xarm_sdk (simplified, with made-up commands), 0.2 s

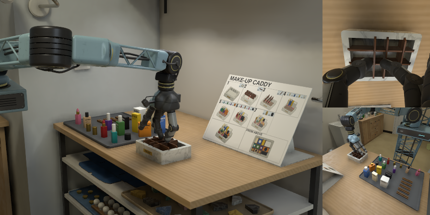R 611 -352 85, -1 7 -100, -9 99 7, 15, tips 0 -20 175, 30 113 167, 0 18 178, -30 113 166. Camera -156 -1680 544, 48 85 -22, 87 -50 -1
arm.set_servo_cartesian([611.2, -352.0, 84.5, 175.8, -0.2, -175.1])
arm.set_gripper_position(83)
arm.move_thumb(0.0, -20.2, 175.2)
arm.move_index(30.3, 112.7, 167.0)
arm.move_middle(0.0, 18.0, 177.6)
arm.move_ring(-30.3, 113.2, 166.2)

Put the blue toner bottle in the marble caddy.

arm.set_servo_cartesian([625.4, -323.3, 104.4, 175.8, -0.3, -174.8])
arm.set_gripper_position(180)
arm.move_thumb(0.0, -28.1, 175.7)
arm.move_index(30.3, 122.6, 158.5)
arm.move_middle(0.0, 27.3, 178.6)
arm.move_ring(-30.3, 123.3, 158.1)
